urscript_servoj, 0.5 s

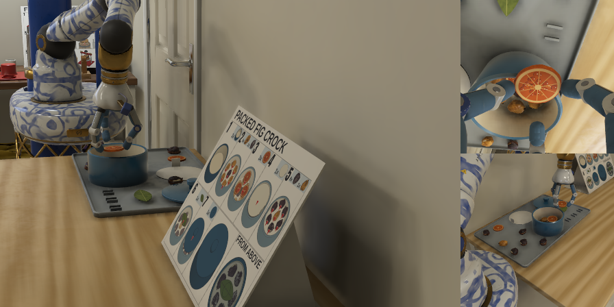R joints -33 61 -51 63 40 83 97, 605 81 915, -17 -5 -98, -32 -94 10, 54, tips 0 -35 147, 31 18 147, -30 17 146. Torso joints 527. Base. Camera 2337 -143 1341, -93 27 -25, 28 96 1
servoj([-0.5723, 1.0732, -0.8924, 1.1072, 0.7067, 1.4470, 1.6892])
rq_move(158)
set_thumb([0.000, -0.035, 0.147])
set_index([0.031, 0.018, 0.147])
set_middle([-0.030, 0.017, 0.146])
set_torso([0.527])
set_base([0.000, 0.000, 0.0000])

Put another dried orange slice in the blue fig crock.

servoj([-0.7498, 0.9739, -0.9938, 1.4375, 0.9009, 1.3773, 2.2920])
rq_move(161)
set_thumb([0.000, -0.034, 0.147])
set_index([0.030, 0.016, 0.147])
set_middle([-0.029, 0.017, 0.146])
